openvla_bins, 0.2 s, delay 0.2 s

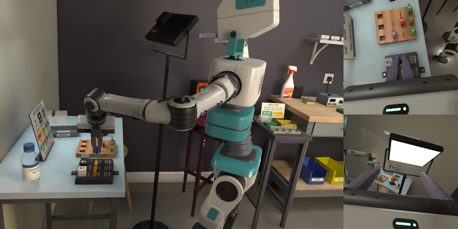R 212 -439 1650, -85 15 -50, -51 -40 76, 128. L -293 135 1130, -17 71 69, 98 4 20, 8. Base. Camera 597, 10 -94 -32

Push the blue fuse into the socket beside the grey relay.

128 128 128 128 128 128 255 128 129 129 128 128 128 0 128 128 128
